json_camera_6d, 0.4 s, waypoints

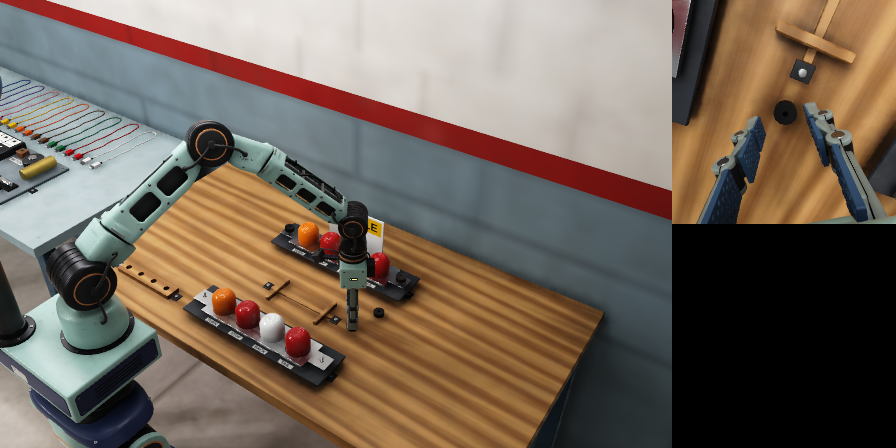R 39 219 1623, 1 81 59, -2 -59 81, 46. Base. Camera 1190, -1 -81 -59
{"arm": {"position": [0.039, 0.219, 1.623], "rotation": [-1.000, 0.017, -0.013, -0.021, -0.589, 0.808], "gripper": 0.046}, "base": [0.000, 0.000, 0.000]}

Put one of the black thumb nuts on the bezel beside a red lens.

{"arm": {"position": [0.039, 0.239, 1.641], "rotation": [-1.000, 0.017, -0.012, -0.020, -0.589, 0.808], "gripper": 0.046}, "base": [0.000, 0.000, 0.000]}
